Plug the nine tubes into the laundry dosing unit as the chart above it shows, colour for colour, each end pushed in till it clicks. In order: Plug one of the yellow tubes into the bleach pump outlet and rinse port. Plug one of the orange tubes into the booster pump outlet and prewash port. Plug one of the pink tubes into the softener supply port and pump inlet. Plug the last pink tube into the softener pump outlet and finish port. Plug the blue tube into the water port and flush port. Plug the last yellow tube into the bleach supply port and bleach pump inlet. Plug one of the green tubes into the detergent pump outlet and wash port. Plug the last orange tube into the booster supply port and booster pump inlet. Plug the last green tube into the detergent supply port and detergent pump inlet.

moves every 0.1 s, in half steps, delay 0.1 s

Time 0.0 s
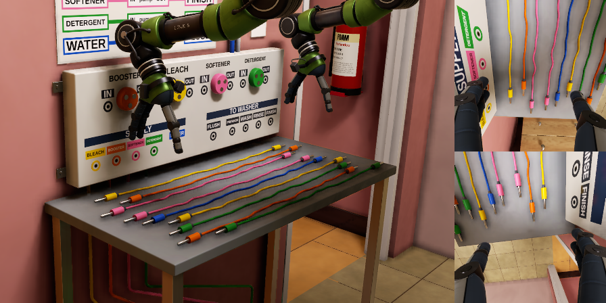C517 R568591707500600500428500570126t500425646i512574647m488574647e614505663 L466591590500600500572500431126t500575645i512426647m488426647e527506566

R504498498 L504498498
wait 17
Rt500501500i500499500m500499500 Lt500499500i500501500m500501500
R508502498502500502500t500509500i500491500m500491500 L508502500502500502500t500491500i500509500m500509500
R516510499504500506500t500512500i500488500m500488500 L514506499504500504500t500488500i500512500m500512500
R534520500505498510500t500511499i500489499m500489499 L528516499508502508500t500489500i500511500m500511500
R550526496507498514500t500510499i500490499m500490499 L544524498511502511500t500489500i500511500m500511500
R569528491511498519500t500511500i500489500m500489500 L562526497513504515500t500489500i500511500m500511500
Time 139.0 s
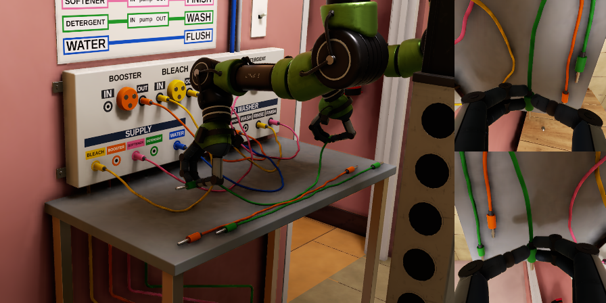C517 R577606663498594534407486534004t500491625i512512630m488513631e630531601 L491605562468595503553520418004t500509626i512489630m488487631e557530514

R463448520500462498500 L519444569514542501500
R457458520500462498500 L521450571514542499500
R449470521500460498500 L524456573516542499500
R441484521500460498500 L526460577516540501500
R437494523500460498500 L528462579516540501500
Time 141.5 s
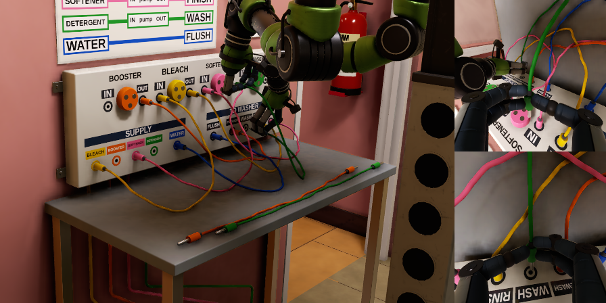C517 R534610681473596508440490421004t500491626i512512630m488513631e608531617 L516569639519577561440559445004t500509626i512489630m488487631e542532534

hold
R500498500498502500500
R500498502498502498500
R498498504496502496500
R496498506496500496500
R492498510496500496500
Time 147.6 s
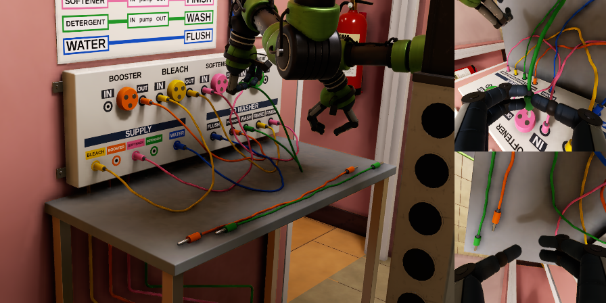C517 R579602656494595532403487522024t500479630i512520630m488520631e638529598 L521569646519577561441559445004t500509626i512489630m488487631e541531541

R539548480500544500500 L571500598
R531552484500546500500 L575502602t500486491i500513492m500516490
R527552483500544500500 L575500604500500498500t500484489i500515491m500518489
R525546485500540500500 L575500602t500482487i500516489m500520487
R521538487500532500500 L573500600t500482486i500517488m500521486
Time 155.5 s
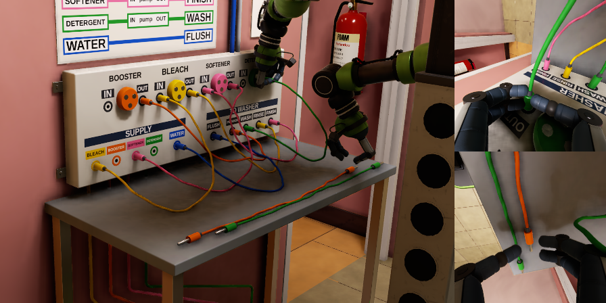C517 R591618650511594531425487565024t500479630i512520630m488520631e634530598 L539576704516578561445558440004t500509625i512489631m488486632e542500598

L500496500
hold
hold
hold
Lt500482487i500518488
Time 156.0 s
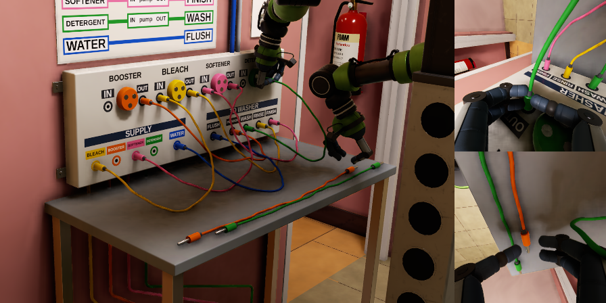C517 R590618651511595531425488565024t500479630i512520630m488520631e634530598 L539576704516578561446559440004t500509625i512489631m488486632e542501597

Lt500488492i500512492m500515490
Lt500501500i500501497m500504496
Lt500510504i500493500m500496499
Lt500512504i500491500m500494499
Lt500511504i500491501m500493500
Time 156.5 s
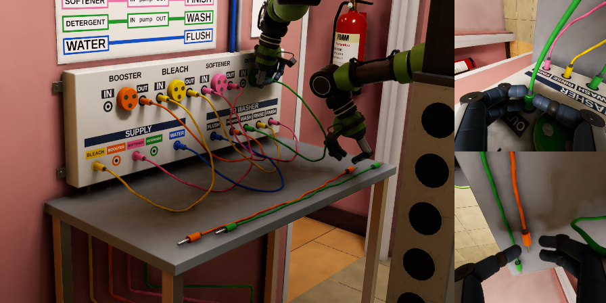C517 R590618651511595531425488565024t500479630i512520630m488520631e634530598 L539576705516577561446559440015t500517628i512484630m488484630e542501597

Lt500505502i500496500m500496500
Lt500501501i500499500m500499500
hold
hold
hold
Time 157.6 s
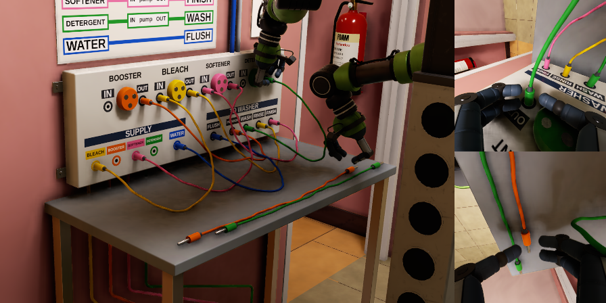C517 R590618651511595531425488565024t500479630i512520630m488520631e635530598 L538573702516578561446559439024t500521630i512480630m488480630e542507591

L476462409498484500500
L471466392498478500500
L468472382496474500500
L464476378498472500500
L460482376500472500500
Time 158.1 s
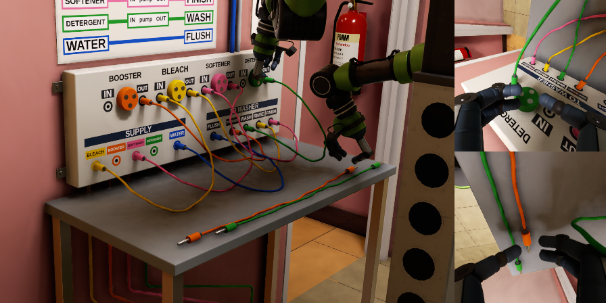C517 R590618651511595531425488565024t500479630i512520630m488520631e634530598 L532565680507579562456558431024t500521630i512480630m488480630e542522570

L456488376502472500500
L454494376502472498500
L452498377502472498500
L450502379502472500500
L448504379502470500500
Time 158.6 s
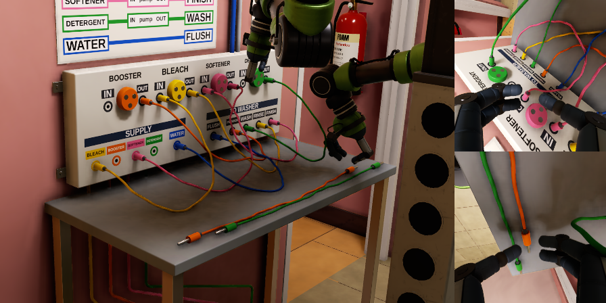C517 R590618651511595531425488565024t500479630i512520630m488520631e634530598 L522563653494578563472559424024t500521630i512480630m488480630e542530546

L450504379500470500500
L452502379498472500500
L452502379498472500500
L450504381498472500500
L454510382494470500500
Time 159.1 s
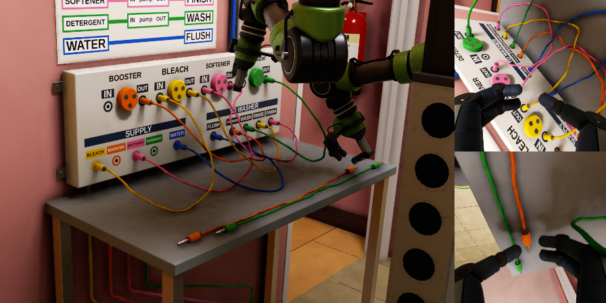C517 R590618651511595531425488565024t500479630i512520630m488520631e634530598 L508564623479578559492559420024t500521630i512480630m488480630e545532524

L460516382492470500500
L470528380490470500500
L476538383490470500500
L482544383486472497500
L484548383484470497500
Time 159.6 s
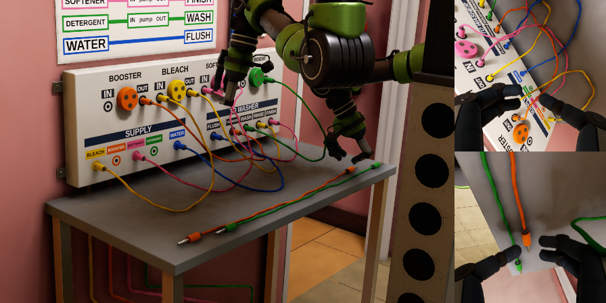C517 R590618651511595531425488565024t500479630i512520630m488520631e634530598 L501570599468581549510554416024t500521630i512480630m488480630e554529508

L484550383482470495500
L484552385480470495500
L484550385480472493500
L486552385480472495500
L485554389480470495500
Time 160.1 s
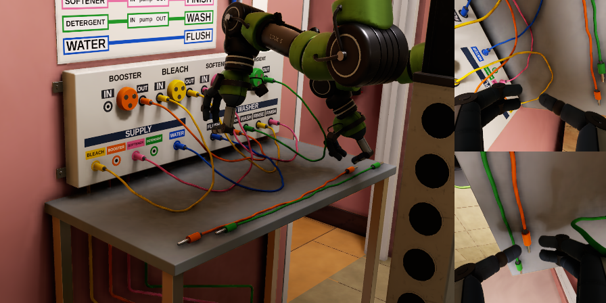C517 R590618651511594531425488565024t500479630i512520630m488520631e634530598 L497581572463588529531541414024t500521630i512480630m488480630e565526502

L485556397480470493500
L488562411480470493500
L490568425482470493500
L491574439482470493500
L491576445484470493500
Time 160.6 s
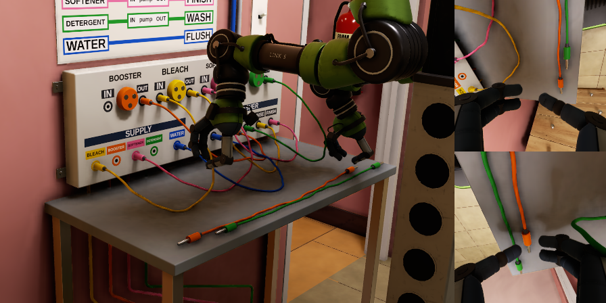C517 R590618651511594531425488565024t500479630i512520630m488520631e634530598 L494595551464593508552527419024t500521630i512480630m488480630e570526507

L492578450486472495500
L492576450486472495500
L492570454486474495500
L494562460488478495500
L495546470492484496500
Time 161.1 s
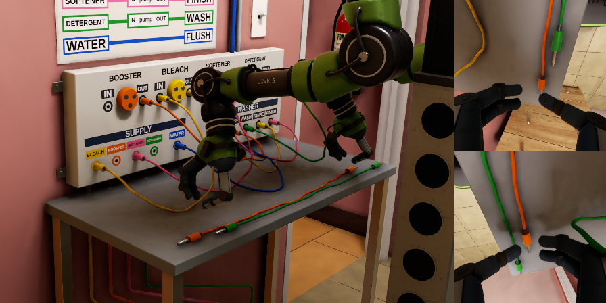C517 R590618651511594531425488565024t500479630i512520630m488520631e634530598 L492613539468594490570516430024t500521630i512480630m488480630e566529515

L497530480494488496500
L498514490
hold
hold
hold
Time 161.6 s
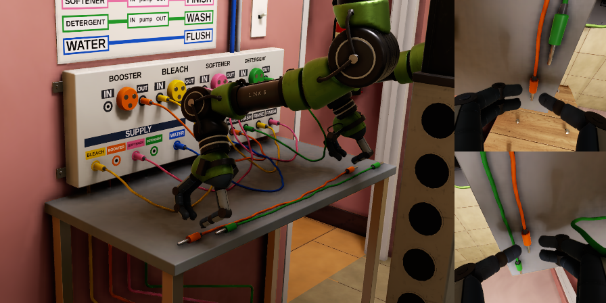C517 R590618651511594531425488565024t500479630i512520630m488520631e634530598 L492618536471595485575512435024t500521630i512480630m488480630e563529517

hold
hold
hold
L502500502
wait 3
R500506500 L500506500
R500514500502498500500 L500514500
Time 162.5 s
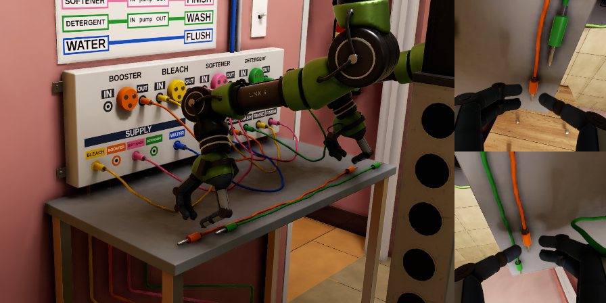C517 R590618651511594531425488565024t500479630i512520630m488520631e634530598 L492618536471595485575512435024t500521630i512480630m488480630e563529517

R498524502502496500500 L502524500500498502500
R500532502 L502532500
R500534502500498500500 L502534500
R500530500 L502530500
R500524500 L502524500
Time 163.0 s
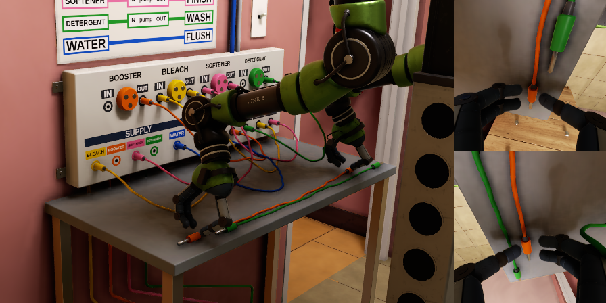C517 R590624651511594532423487563024t500479630i512520630m488520631e632530600 L492624536471594484575513435024t500521630i512480630m488480630e561530518

R500516498 L500516500
L500510500500500500500t500501500
R500506500
hold
Rt500502502i500496500m500496500 Lt500498502i500504500m500504500
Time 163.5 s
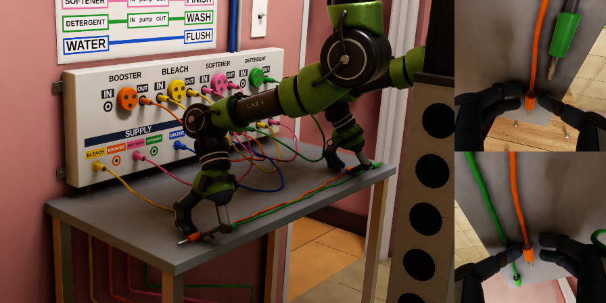C517 R590627651511594532423488563022t500481628i512520630m488520631e631530600 L492627536471594484575512435022t500519628i512480630m488480630e560530519

Rt500503502i500495500m500495500 Li500505500m500505500
Rm500495500 Lt500497502
Rt500503501i500495500m500495500 Lt500497502i500504500m500505500
Rt500503501i500495500m500495500 Li500504500m500505500
Rt500503501i500495500m500495500 Lt500497502i500504501m500505500
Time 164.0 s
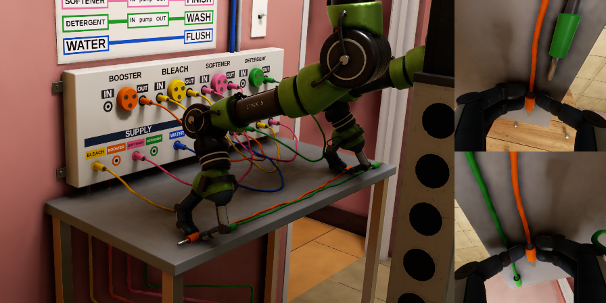C517 R590627651511594531423488563011t500486628i512514630m488514631e631531600 L492627536471594484575512435011t500514628i512486630m488486630e560530519

Rt500498501i500496500m500500499 Lt500502502i500504501m500500501
R500504500i500496500 Li500504501m500499500
Rt500508496i500494497m500492496 Lt500496498i500502499m500504498
Rt500517489i500488493m500485492 Lt500487492i500508495m500512493
Rt500523482i500484489m500480488 Lt500479484i500515490m500518489
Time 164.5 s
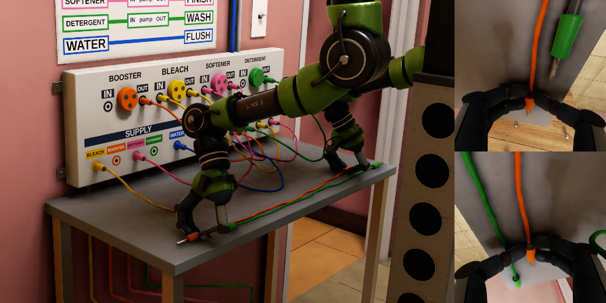C517 R589627651510594532423487563006t500488627i512510629m488512631e631531600 L492627536471594484575512435006t500512627i512489629m488487631e560530519

Lt500479483i500517490m500519488
Rt500518487 L502502500t500481485
R500494498t500518487 L502496500t500482487m500520487
R498484496500498500500 L504486502
R494466494t500517488i500484490m500480487 L504468504
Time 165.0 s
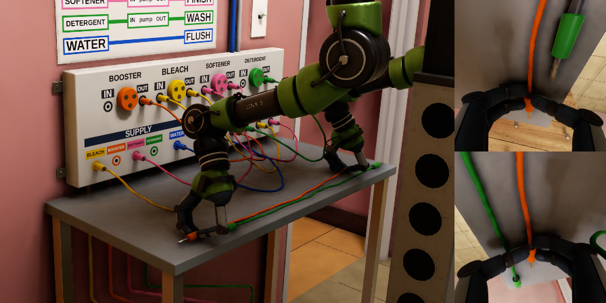C517 R589627651511594532423487563004t500491625i512510629m488513631e632530600 L492627536471594484575512435004t500509625i512489630m488487631e560530518

R489450489502494504500t500514491i500487492m500483489 L502450510500504500500t500485490i500515491m500518489
R475436487502488508500t500512493i500489494m500484491 L495436516500512500500t500488493i500512493m500515491
R459428482502480510500i500488493 L489430523500522500500
R443428479499470514500 L478428531500532500500
R431430479499462516500t500515490i500486491m500483488 L470432537498540498500
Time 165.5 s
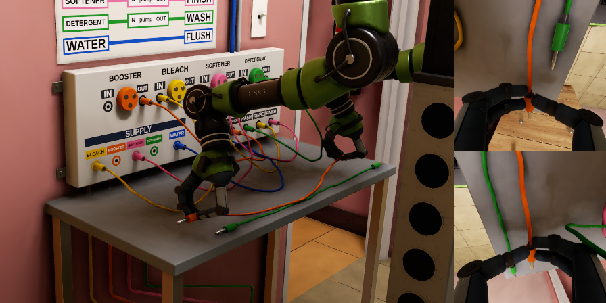C517 R584614648503594533419483556004t500490626i512510630m488512632e638529599 L491614540470594487569512429004t500510625i512489630m488488631e563529515

R425434478499458518500t500517488i500485490m500481487 L464434540498544498500
R423434478499458520500t500514491i500487492m500483489 L462438544498544498500
R421438476497458520500t500513492i500488493m500484490 L460444546500544500500
R419442472497458518500 L459454550500546500500
R415450468497458518500 L457470556500546500500
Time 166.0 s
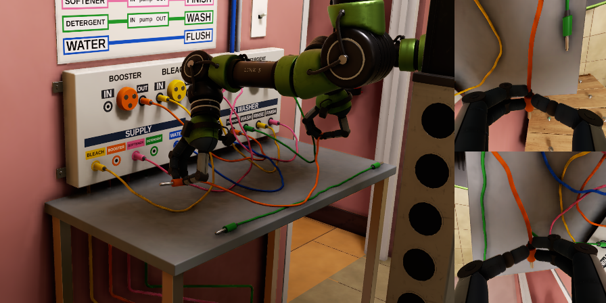C517 R566599643479593529408471528004t500490626i512510630m488512632e640529602 L482600550468595497542511410004t500510625i512489630m488488631e559530516

R412456464499458518500 L457484562500546498500
R410460461497456518500 L455494568500544498500
R410462461497456516500 L454500572500544500500
R410462461497458516500 L452502572500546500500
R412462462497458516500 L454502572500546500500
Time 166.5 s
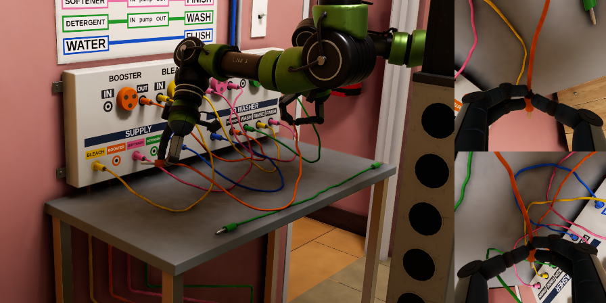C517 R545589635460590517409460497004t500490626i512510630m488512632e635530607 L472598565470595508507510401004t500510625i512489630m488488631e550532522

R410462461497458518500 L454502570500546500500
R410462461497456518500 L454502570500546500500
R412464460497458518500 L455504568500546498500
R412462462499458520500 L457506564500544498500
R410462461499458520500 L463514554500544500500t500486491i500513492
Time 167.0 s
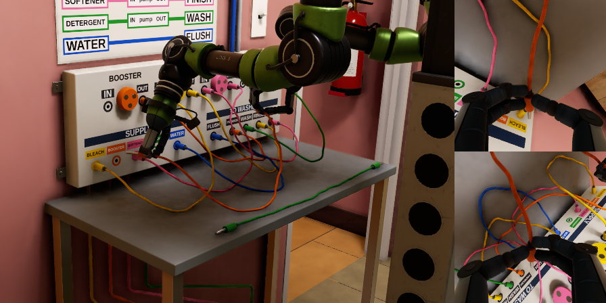C517 R524581626445584500420448469004t500490626i512510630m488512632e624532609 L461599581476596517472510405004t500510625i512489630m488488631e541532531

R410462461497458520500 L470522543500544500500
R410464461497458518500 L477532529500546500500t500484489i500515491m500517489
R412462462497458518500 L481536519502544500500t500483487i500516489m500519487
R418466464499460518500 L487538513502542500500t500482486i500517489m500520487
R429468470499466516500 L490534509500536500500
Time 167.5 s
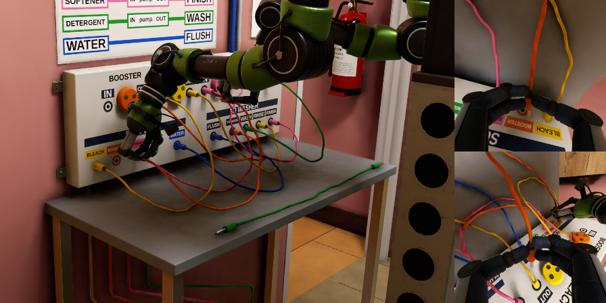C517 R503572617438575478443437447004t500490626i512510630m488512632e611532611 L455605590484596524441510420004t500509625i512490630m488487631e537531534

R449478477499474512500 L494526506500526500500
R467484486498484508500 L496516504500518500500t500483488i500516490
R484492493500492504500 Lt500486491i500513492m500517490
Lt500487493i500512493m500515491
R502498498
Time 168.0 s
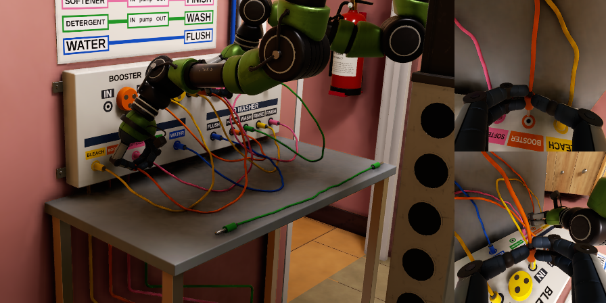C517 R493568613437570468456433440004t500490626i512510630m488512632e605531611 L453610591489596526428510431004t500510626i512490630m488487632e536531535

Lt500487492
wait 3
R504500500
hold
hold
R504498500
hold
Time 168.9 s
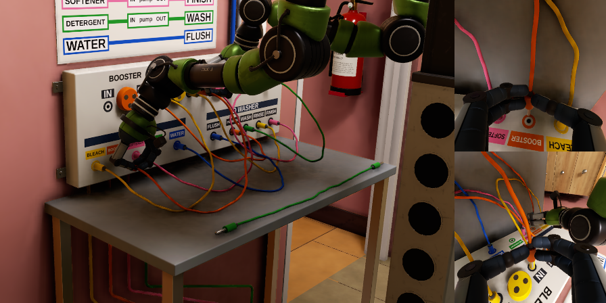C517 R493569613437571468456433439004t500490626i512510630m488512632e606531611 L453610591489596526428510431004t500509626i512490630m488487632e536531535

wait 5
L502498500
L500496502502498502500
L498496504504494504500
L496496506504492504500
L494496510
L489496513502498502500
